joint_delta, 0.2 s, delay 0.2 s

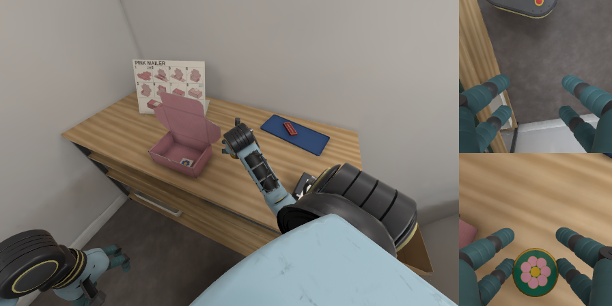R joints -2 12 7 130 -10 -100 124, 445 -380 909, 44 -40 -80, -66 -75 1, 40, tips 19 -28 131, 19 28 131, -19 29 131, -19 -30 131. L joints 57 52 -73 130 69 -95 -2, 342 152 883, -1 0 -100, -24 97 0, 51, tips 19 34 131, 19 -33 131, -19 -34 131, -19 34 131. Torso joints 697. Base. Head -41 48. Camera 112 -52 1395, 50 -44 -74, -66 -75 0

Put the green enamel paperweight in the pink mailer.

R709405319298334444633501i500500500m500487497r500516497 L500501500500500501500501t500500500i500500500m500500500r500500500 B500500500 E501500
